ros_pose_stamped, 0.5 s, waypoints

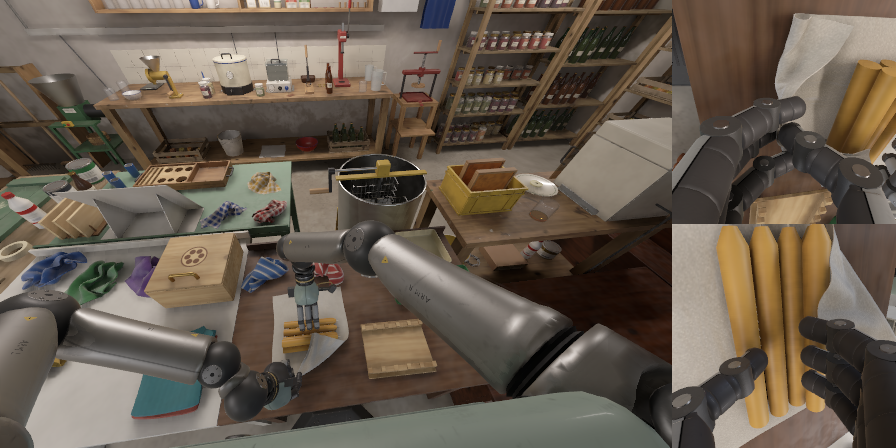R 419 48 56, -53 -1 -85, -85 -1 53, 24, tips 0 -21 145, 23 20 147, 0 20 147, -23 20 147. L 263 104 69, 23 -21 -95, 97 5 22, 0, tips 0 5 145, 23 5 144, 0 -10 150, -23 5 144. Base. Camera 135 -7 817, 68 -8 -73, -11 -99 0
right_pose: {position: {x: 0.4189, y: 0.0478, z: 0.0557}, orientation: {x: 0.686, y: -0.674, z: -0.191, w: 0.197}}
right_gripper: {position: 0.0236}
right_thumb: {thumb_x: 0.0000, thumb_y: -0.0213, thumb_z: 0.1452}
right_index: {index_x: 0.0230, index_y: 0.0196, index_z: 0.1467}
right_middle: {middle_x: 0.0000, middle_y: 0.0200, middle_z: 0.1466}
right_ring: {ring_x: -0.0230, ring_y: 0.0199, ring_z: 0.1466}
left_pose: {position: {x: 0.2631, y: 0.1044, z: 0.0686}, orientation: {x: 0.687, y: 0.709, z: 0.005, w: 0.158}}
left_gripper: {position: 0.0000}
left_thumb: {thumb_x: 0.0000, thumb_y: 0.0053, thumb_z: 0.1451}
left_index: {index_x: 0.0230, index_y: 0.0053, index_z: 0.1443}
left_middle: {middle_x: 0.0000, middle_y: -0.0103, middle_z: 0.1501}
left_ring: {ring_x: -0.0230, ring_y: 0.0050, ring_z: 0.1440}
base: {forward: 0.0000, left: 0.0000, turn_left: 0.000}

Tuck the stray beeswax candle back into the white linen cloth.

right_pose: {position: {x: 0.4092, y: 0.0488, z: 0.0552}, orientation: {x: 0.682, y: -0.669, z: -0.207, w: 0.211}}
right_thumb: {thumb_x: 0.0000, thumb_y: -0.0207, thumb_z: 0.1452}
right_index: {index_x: 0.0230, index_y: 0.0193, index_z: 0.1468}
right_middle: {middle_x: 0.0000, middle_y: 0.0202, middle_z: 0.1466}
right_ring: {ring_x: -0.0230, ring_y: 0.0204, ring_z: 0.1467}
left_pose: {position: {x: 0.2629, y: 0.1045, z: 0.0684}, orientation: {x: 0.688, y: 0.709, z: 0.005, w: 0.158}}
left_thumb: {thumb_x: 0.0000, thumb_y: -0.0066, thumb_z: 0.1391}
left_index: {index_x: 0.0230, index_y: 0.0057, index_z: 0.1441}
left_middle: {middle_x: 0.0000, middle_y: 0.0054, middle_z: 0.1434}
left_ring: {ring_x: -0.0230, ring_y: 0.0054, ring_z: 0.1438}
base: {forward: 0.0001, left: 0.0000, turn_left: 0.000}
